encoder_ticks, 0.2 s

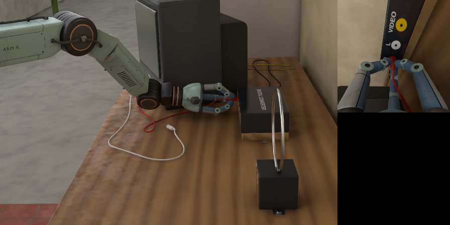R joints -44 77 56 -130 57 -17, 651 469 48, 99 7 -13, -15 29 -95, 5, tips 0 -13 146, 6 6 145, -8 6 145. Torso joints 252. Base. Camera 589 -998 569, -8 93 -35, 100 7 -6
1546,2926,2688,570,2702,1852,5,0,-13,146,6,6,145,-8,6,145,252,0,0,2048

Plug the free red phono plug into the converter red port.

1554,2934,2667,565,2683,1886,13,0,7,135,-16,-10,128,15,-8,128,252,0,0,2048
